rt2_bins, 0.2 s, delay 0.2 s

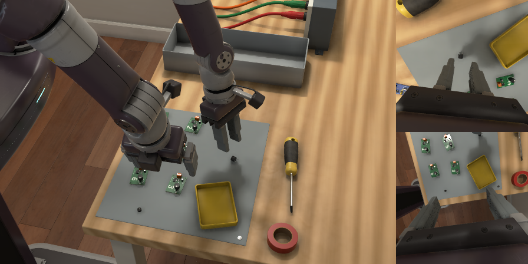R 408 21 197, 2 33 -94, 100 0 2, 94. L 490 223 63, 18 -11 -98, -48 -88 1, 32. Camera 621 -530 890, -18 67 -72, 97 24 -2

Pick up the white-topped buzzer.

0 128 128 128 128 128 128 0 129 127 125 129 128 129 168
